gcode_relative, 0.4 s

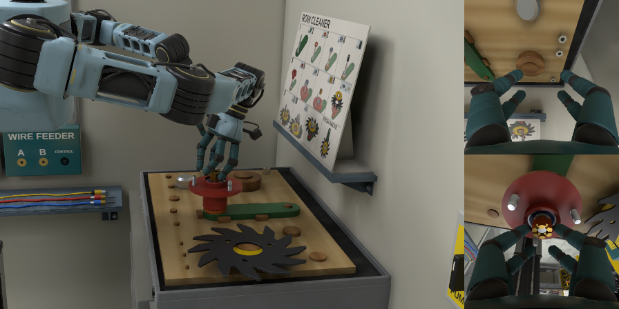R 425 35 134, -37 -11 -92, 28 -96 0, 35, tips 18 -25 131, 19 26 131, -19 18 129, -19 -18 129. L 452 272 177, 43 -1 -90, 1 100 0, 53, tips 18 35 131, 19 -35 131, -19 -34 131, -19 34 131. Base. Camera 217 -1198 563, 19 93 -30, 98 -19 4

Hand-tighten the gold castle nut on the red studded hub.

T1 G91 G1 X3.5 Y-7.2 Z0.0 A-0.1 B-0.4 C29.4 S32.5
T1 M100 (middle) 0.0 1.2 1.1
T1 M100 (ring) 0.0 -2.1 0.7
T2 G91 G1 X0.0 Y0.0 Z0.0 A0.0 B0.0 C0.0 S52.6
